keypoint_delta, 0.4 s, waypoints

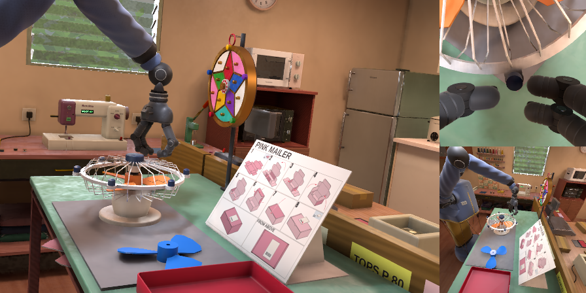R -185 306 1548, 0 100 0, -89 0 45, 26, tips 0 -25 159, 15 23 160, -15 23 160. Base. Camera 1333, 2 16 99, 99 -10 0

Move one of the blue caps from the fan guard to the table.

R501523499496500504505500500t500502501i500498500m500498500 B499501500
